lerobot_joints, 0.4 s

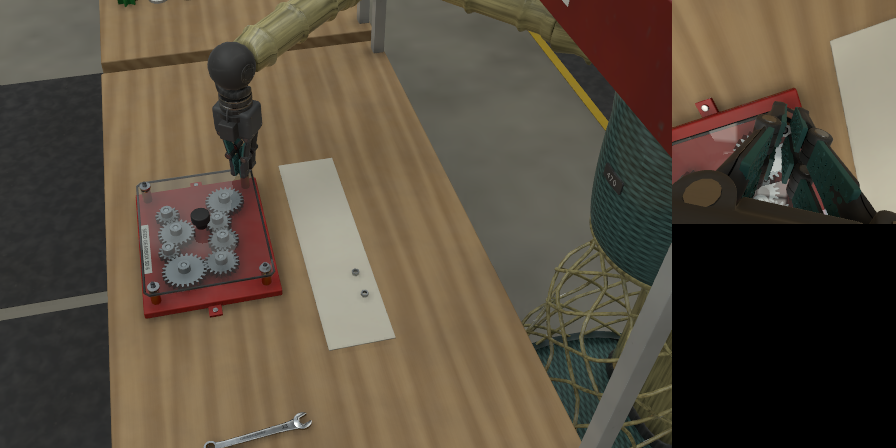R joints 95 50 83 90 94 87 164, 823 -319 78, 0 0 -100, -82 57 1, 8. Torso joints 621. Base. Camera 904 879 1090, -16 -69 -71, -98 22 0
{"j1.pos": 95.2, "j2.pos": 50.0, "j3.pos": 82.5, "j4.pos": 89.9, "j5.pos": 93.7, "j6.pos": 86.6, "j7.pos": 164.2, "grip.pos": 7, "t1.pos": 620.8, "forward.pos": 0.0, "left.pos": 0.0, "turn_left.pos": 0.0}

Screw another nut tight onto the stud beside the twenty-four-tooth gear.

{"j1.pos": 95.4, "j2.pos": 50.1, "j3.pos": 82.3, "j4.pos": 90.0, "j5.pos": 93.9, "j6.pos": 86.4, "j7.pos": 162.4, "grip.pos": 18, "t1.pos": 620.9, "forward.pos": 0.0, "left.pos": 0.0, "turn_left.pos": 0.0}
